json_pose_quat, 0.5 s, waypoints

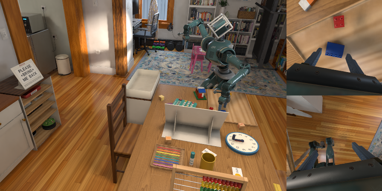R 321 -266 1054, 0 0 -100, 0 -100 0, 110. L 273 709 795, -1 0 -100, -83 -56 1, 78. Base. Camera 1164 2108 1768, -13 -86 -49, -99 14 1
{"right": {"position": [0.321, -0.266, 1.054], "rotation": [0.000, -1.000, 0.000, 0.000], "gripper": 0.110}, "left": {"position": [0.273, 0.709, 0.795], "rotation": [0.002, 0.884, -0.467, -0.006], "gripper": 0.078}, "base": [0.000, 0.000, 0.000]}

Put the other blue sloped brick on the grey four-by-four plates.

{"left": {"position": [0.271, 0.708, 0.760], "rotation": [0.002, 0.888, -0.461, -0.006]}}
